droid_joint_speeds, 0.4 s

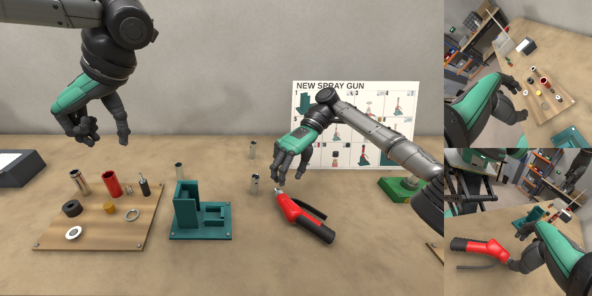R joints 91 24 -66 38 115 -111 -94, 571 -179 840, -25 9 -96, -45 87 20, 54, tips 15 12 124, 23 81 125, 6 82 125, -10 40 66, -21 39 59. L joints 147 35 -119 101 98 -111 136, 511 221 1004, 0 0 -100, -9 -100 0, 46, tips 15 -16 124, 24 -77 125, 6 -77 125, -10 -40 66, -22 -39 60. Torso joints 155. Base. Head 0 22. Camera 202 0 1208, 81 0 -59, 0 -100 0

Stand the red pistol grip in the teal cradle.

[-0.04, -0.13, -0.02, -0.25, -0.09, -0.01, -0.22, 0.43, 0.000, 0.000, 0.000, 0.000, 0.000, 0.000, 0.000, 0.000, 0.000, 0.000, 0.000, 0.000, 0.000, 0.000, 0.000, 0.00, 0.00, 0.00, -0.01, 0.00, 0.00, -0.01, 0.52, 0.000, 0.000, 0.000, 0.000, 0.000, 0.000, 0.000, 0.000, 0.000, 0.000, 0.000, 0.000, 0.000, 0.000, 0.000, 0.000, 0.000, 0.000, 0.000, 0.00, 0.00]
